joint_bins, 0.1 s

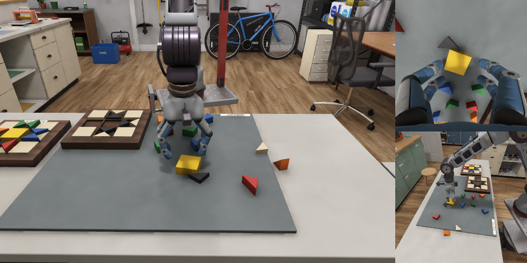R joints 13 32 95 0 53 82, 868 -133 76, -1 0 -100, -9 -100 0, 66, tips 18 -41 147, 18 40 147, -18 41 147, -18 -41 147. Torso joints 345. Camera 1404 -242 443, -83 22 -50, 26 97 0

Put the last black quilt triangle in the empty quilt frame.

127 127 129 127 128 140 133 128 128 128 128 128 128 128 128 128 128 128 128 128
